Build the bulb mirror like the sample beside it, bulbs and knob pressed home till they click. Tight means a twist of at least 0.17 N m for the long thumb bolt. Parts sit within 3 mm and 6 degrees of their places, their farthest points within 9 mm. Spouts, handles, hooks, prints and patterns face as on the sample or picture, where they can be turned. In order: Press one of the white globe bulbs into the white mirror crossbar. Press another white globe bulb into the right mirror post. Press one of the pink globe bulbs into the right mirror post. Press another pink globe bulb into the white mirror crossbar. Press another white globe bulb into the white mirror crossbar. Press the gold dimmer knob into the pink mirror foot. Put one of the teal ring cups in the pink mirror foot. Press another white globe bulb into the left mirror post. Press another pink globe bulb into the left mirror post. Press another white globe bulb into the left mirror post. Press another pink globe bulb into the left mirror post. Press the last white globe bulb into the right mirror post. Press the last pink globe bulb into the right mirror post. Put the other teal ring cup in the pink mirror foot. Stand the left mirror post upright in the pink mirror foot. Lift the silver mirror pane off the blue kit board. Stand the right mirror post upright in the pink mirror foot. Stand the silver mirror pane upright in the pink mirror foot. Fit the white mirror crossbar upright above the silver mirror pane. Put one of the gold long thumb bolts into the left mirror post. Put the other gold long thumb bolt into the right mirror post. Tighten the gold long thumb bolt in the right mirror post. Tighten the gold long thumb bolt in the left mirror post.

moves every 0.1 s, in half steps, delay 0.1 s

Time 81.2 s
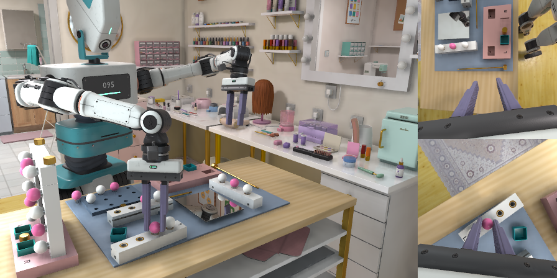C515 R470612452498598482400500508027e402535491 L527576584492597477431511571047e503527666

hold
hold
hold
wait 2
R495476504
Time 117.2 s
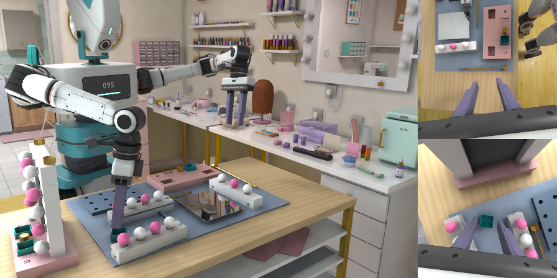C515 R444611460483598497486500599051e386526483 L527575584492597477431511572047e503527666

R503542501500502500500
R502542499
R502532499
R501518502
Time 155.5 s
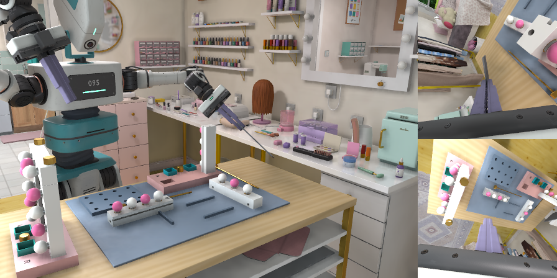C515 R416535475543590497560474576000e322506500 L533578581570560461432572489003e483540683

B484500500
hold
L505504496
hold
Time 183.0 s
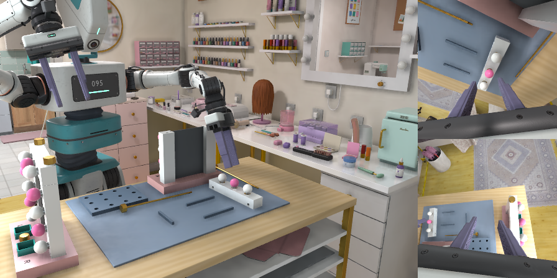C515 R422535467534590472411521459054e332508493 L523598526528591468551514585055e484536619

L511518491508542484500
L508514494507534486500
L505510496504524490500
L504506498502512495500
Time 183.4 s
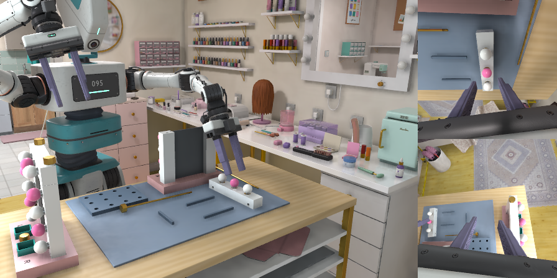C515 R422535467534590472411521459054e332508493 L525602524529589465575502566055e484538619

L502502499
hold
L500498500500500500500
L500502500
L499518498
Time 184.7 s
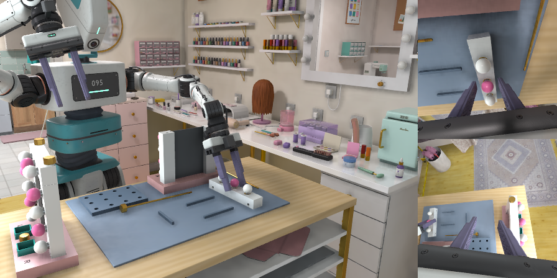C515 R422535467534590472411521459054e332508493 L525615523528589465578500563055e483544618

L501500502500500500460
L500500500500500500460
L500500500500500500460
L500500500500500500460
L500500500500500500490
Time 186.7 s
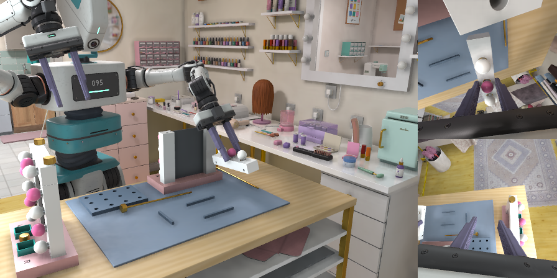C515 R421535467534590472411521459054e331508493 L523586526544577454586478546040e488529632

L478400514496536454500
L478402514496536454500
L471412519495536452500
L461426525495534452500
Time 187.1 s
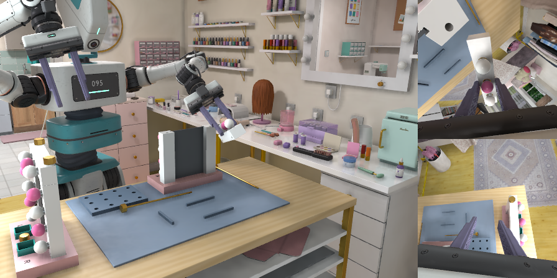C515 R421535467534590472411521459054e332508493 L517562530554553434580445522040e490520651

L448448537493534453500
L439464545493536453500
L430480551495536452500
L423492554495536452500
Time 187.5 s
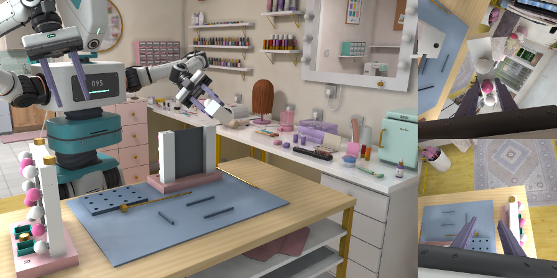C515 R421535467534590472411521459054e332508493 L507551537550532419562422508040e490522665

L421504555495536452500
L425514553495534452500
L430528546494534455500
L439540541496532458500
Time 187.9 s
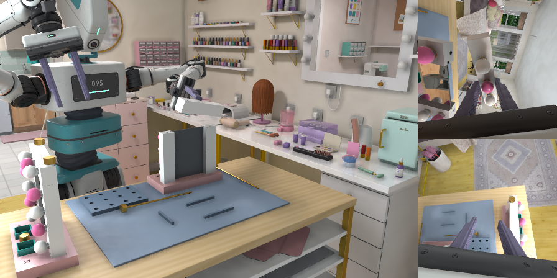C515 R421535467534590472411521459054e332508493 L490552550534511407530404499040e487533685

L455548527496526465500
L474548511497520473500
L494540492500512485500
L510526483500504494500
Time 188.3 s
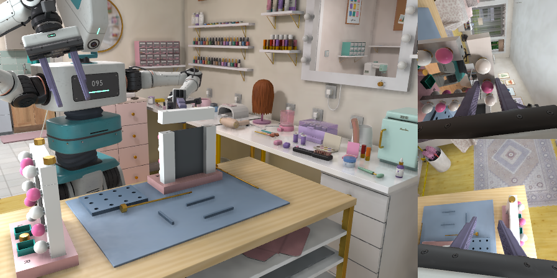C515 R421535467534590472411521459054e332508493 L480562556515501401502400500040e483545694

L507512486
hold
hold
hold
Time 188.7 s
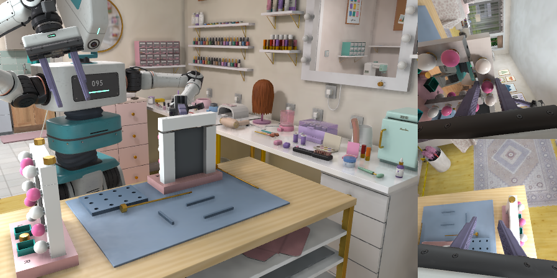C515 R421535467534590472411521459054e332508493 L481565554514500401500400500040e484546693

L502500499
hold
L500502500
L500506500
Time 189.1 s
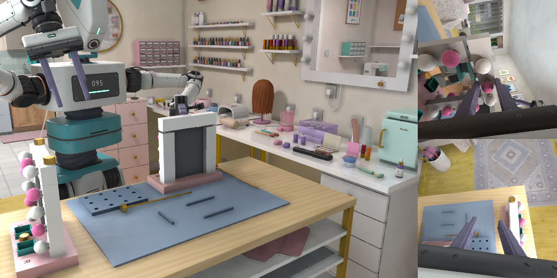C515 R421535467534590472411521459054e332508493 L481565554514500401500400500040e484546692

L500506500
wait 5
L498498501
hold
hold
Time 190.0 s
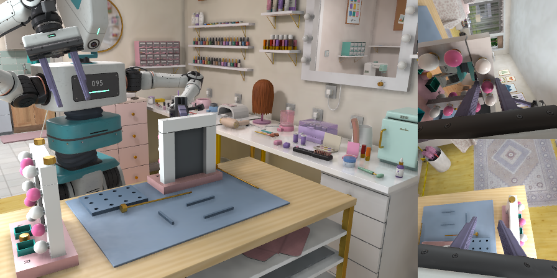C515 R421535467534590472411521459054e332508493 L481566554514500401500400500040e484547692

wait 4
L500502500
L500504500
hold
L500500500
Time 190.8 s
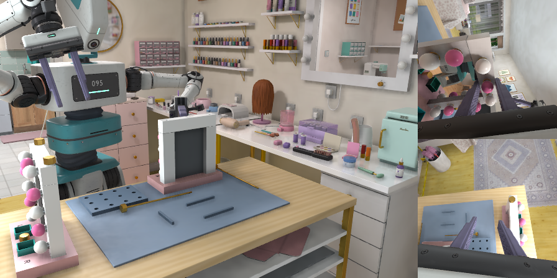C515 R421535467534590472411521459054e332508493 L481567554514500401500400500040e484547692

hold
hold
L500500500500500500510
hold
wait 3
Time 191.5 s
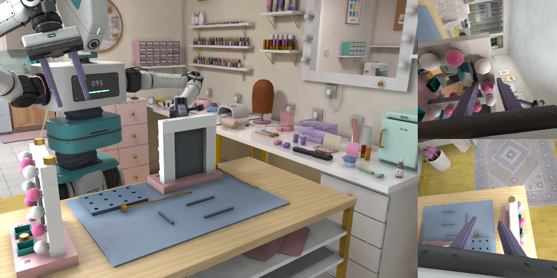C515 R421535467534590472411521459054e332508493 L481567554514500401500400500050e484547692

hold
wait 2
L483500522
L468498544503504497500
L465484547509514485500
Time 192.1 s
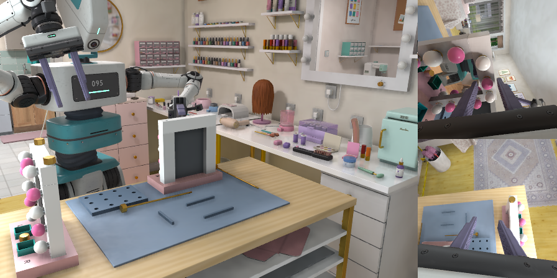C515 R421535467534590472411521459054e332508493 L478567559513501401499400499050e481547698

L469474539513524475488
L481480523510522478500
L494488507508512488500
L497492499505508491500
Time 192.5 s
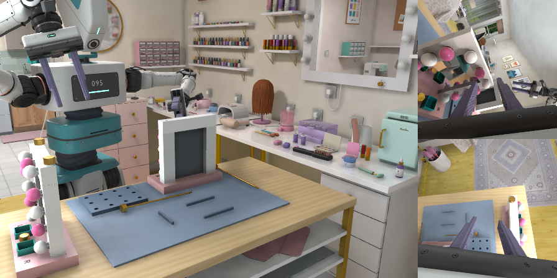C515 R421535467534590472411521459054e332508493 L474562565500508400484402492042e475544706

Re498500501 L497492497503508492500e498514501
L500494500505508491500e494522502
L503494503505508491500
L503492501505506491500e496514502
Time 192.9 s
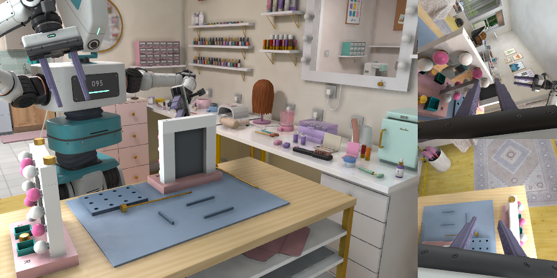C515 R421535467534590472411521459054e332508493 L474561565494512401477403490038e474547706

L500490500503508492500
L500492500503508492500
L500490500505510491500
L502488504516522482500
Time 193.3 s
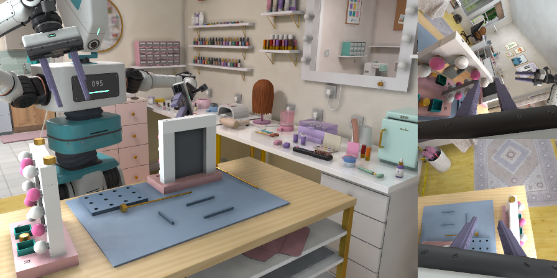C515 R421535467534590472411521459054e332508493 L473559565489516402470405488038e475549706

L505486507525534472500
L507494512535540475500
L512508519542540481500
L516520524544540486500
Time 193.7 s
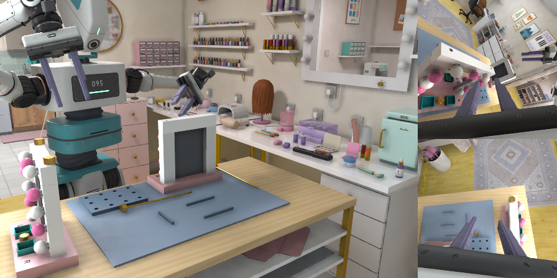C515 R421535467534590472411521459054e332508493 L476558568468543416448417478038e482550695

L518528527547538493500
L520536528552534500500
L524542531553532502500
L533556538553528497500
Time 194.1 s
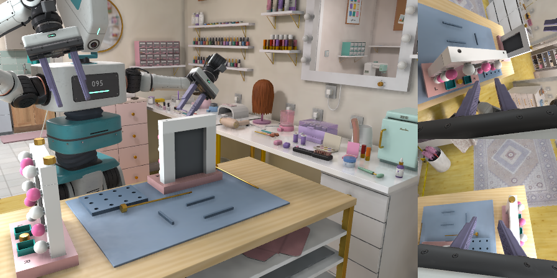C515 R421535467534590472411521459054e332508493 L480564573451567444439428467038e489549679

L545572542554522490500
L557588543548512476500e508480451
L563602541538502461500e502490488
L563606537523492451500e496504528
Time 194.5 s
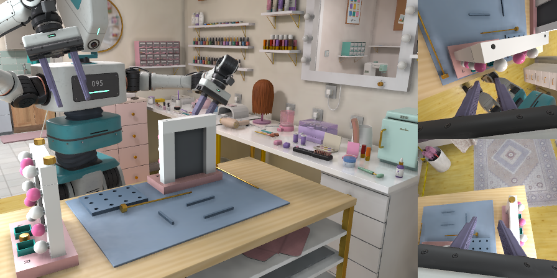C515 R421535467534590472411521459054e332508493 L493583582460590481424456452038e493545662

L559602532513486447500
L552588526509486449500
L543574521506488456500
L535556516503490466500
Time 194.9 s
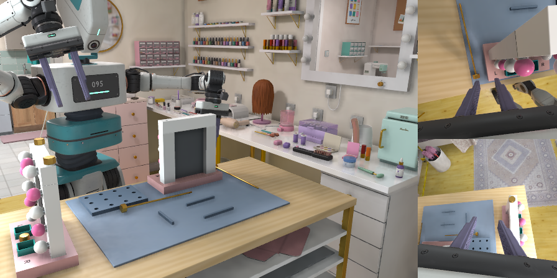C515 R421535467534590472411521459054e332508493 L503601587494599485419487443038e492547669

L526542511503492475500
L515522505503496486500
L503508503
hold
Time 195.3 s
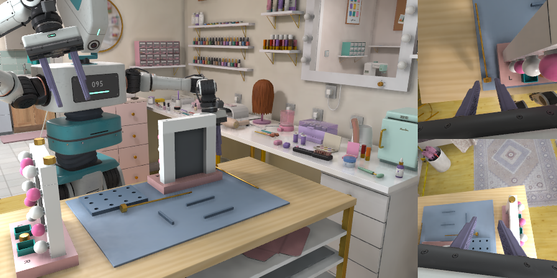C515 R421535467534590472411521459054e332508493 L508609589511599487421500439038e491549672

hold
L500518500
L500536500
L500544500498498501500
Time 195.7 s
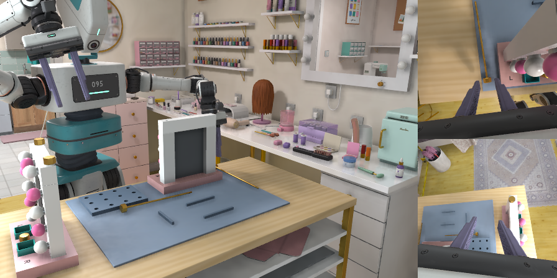C515 R421535467534590472411521459054e332508493 L508612589511599487420500439038e491550673

L500542500
L501534502500500500500
L499524503
L498512501
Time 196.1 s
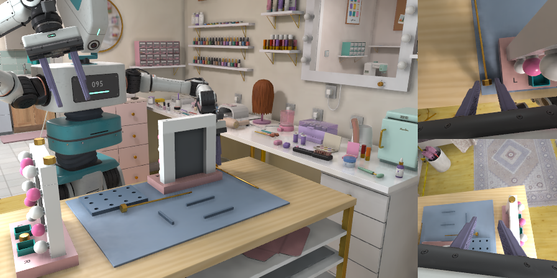C515 R421535467534590472411521459054e332508493 L508621590510599487421500439038e490554673

hold
hold
L500498500500500500462
hold
hold
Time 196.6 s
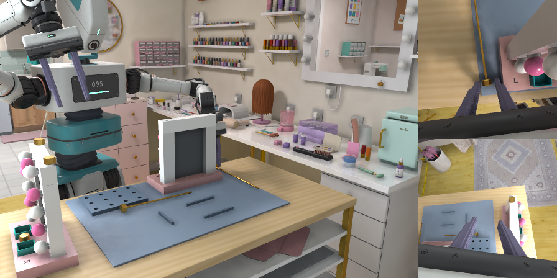C515 R421535467534590472411521459054e332508493 L508621590510599487421500439034e490554673

hold
hold
hold
R519502520506500500500 L502472499
R540506544512498497500 L503442497497496499500
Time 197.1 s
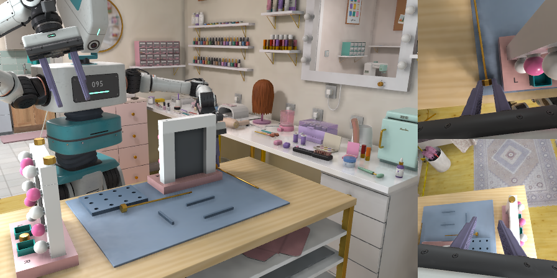C515 R421535467534590472411521459054e332508493 L508621590510599487421500439023e490554673

R558510562517496493500 L503420492492480497500
R571512577520496492500e542490502 L500412489488464496500
R578512583523496493500 L500418485482452494500
R579512586523496493500 L500430485480444493500
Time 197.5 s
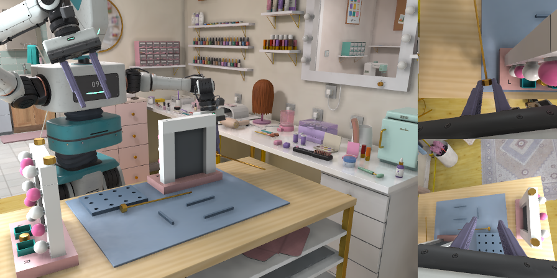C515 R436537482539591486413531461054e343506494 L508602588516597482434497425023e491547674

R582512587522496491500 L500438485480440493500
R579512586522496491500 L500436485478440494500
R579512586524496490500e554502510 L500436485478442494500
R579510586524496490500 L500434485476444495500
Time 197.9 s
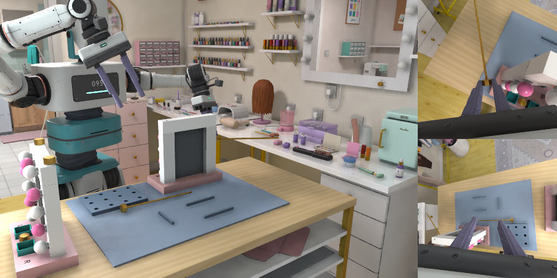C515 R455540501545589503417543465054e356507495 L508588584530593477474485405023e492544672

R578510584522496491500 L500434485471444497500
R579510586522494491500 L500434485468446496500
R581510585524496490500 L500434485466448497500
R581510585524496490500e559516523 L500436485462450498500
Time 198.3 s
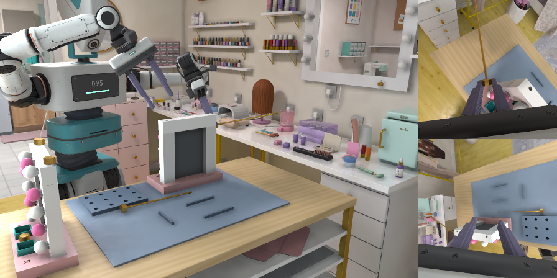C515 R473542520550584520421554470054e370510499 L508573581543586473515464408023e492540669

R578508583522496491500 L500434485461450499500
R574506580520496492500 L501434487462450498500
R567508572520496492500 L500434485462450496500e503478477
R556508561517498493500 L498434486460450497500e499456481
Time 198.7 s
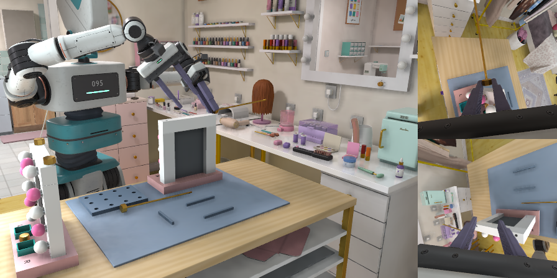C515 R491544538554576535426563478054e384514505 L508558578555577468546440435023e493536664

R543504547513498495500 L498434486461452499500e496444484
R532502536510498494500 L499432487458454498500e493444483
R518502518 L498434486456456499500e489440489
L498434484452458500500e486442488
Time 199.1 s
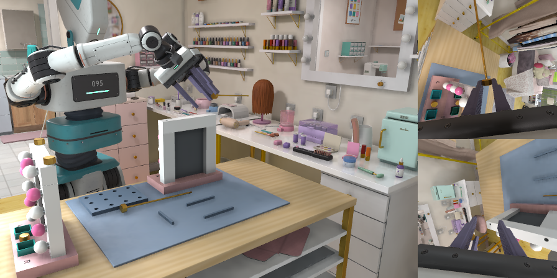C515 R500546548556570543429568483054e390517508 L508544575568566468562425478023e491523660

R500498500500500500500 L498434484450462499500e486452488
L498434484450464499500e485452489
L498434484448466500500e484456487
L497432482445468499500e486466482
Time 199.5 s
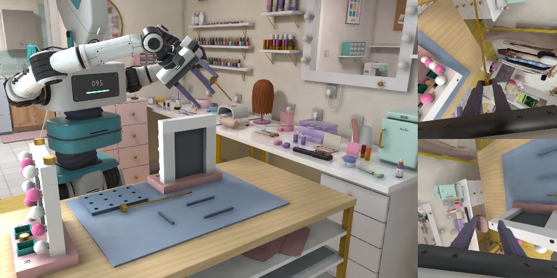C515 R500545548557570543429568483054e390517509 L507531572576556467563425520023e488515659

L497432482444470500500e485466485
L495432483444472500500e485468485
L495434483444476500500e490478480
L495434483442478500500e488476481
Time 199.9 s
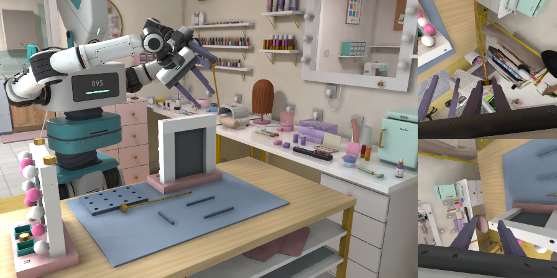C515 R500545548557570543429568483054e390517509 L507516568584542465554444563023e485507655

L498434484442478502500e484472483
L496438486446478501500e480466482
L495446489452482500500e479468485
L496458491461486499500e478470490
